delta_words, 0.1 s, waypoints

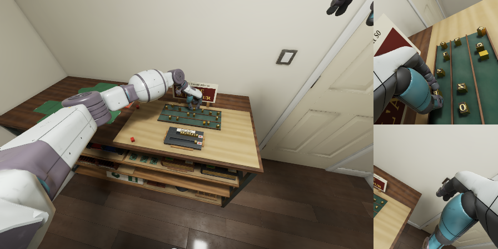R 395 44 406, 0 100 0, 20 0 98, 119, tips 21 -14 152, 30 130 154, 6 130 155. L 53 579 693, 0 100 0, -98 0 -20, 4, tips 21 -40 153, 24 -74 155, 9 -54 92. Base. Head 12 47. Camera 627, 0 74 68, 100 0 0

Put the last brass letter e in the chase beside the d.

R right 0 L right 0 tipaway 0 close 3t501488497i502511497m500500496 B500499500
